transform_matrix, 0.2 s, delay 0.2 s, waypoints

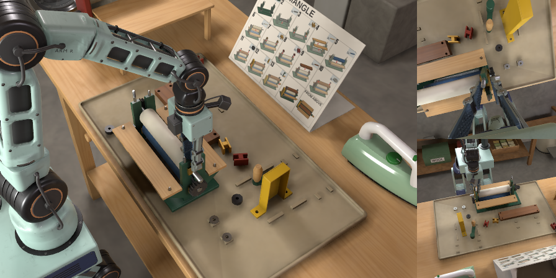R 390 -39 171, 1 0 -100, 0 -100 0, 25. Base. Camera -9 -695 1112, 37 55 -75, 83 -56 0
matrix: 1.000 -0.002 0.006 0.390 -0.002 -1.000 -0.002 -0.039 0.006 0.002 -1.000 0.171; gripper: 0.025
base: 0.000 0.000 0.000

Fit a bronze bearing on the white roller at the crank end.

matrix: 1.000 -0.011 -0.001 0.390 -0.011 -1.000 0.003 -0.039 -0.001 -0.003 -1.000 0.170; gripper: 0.032
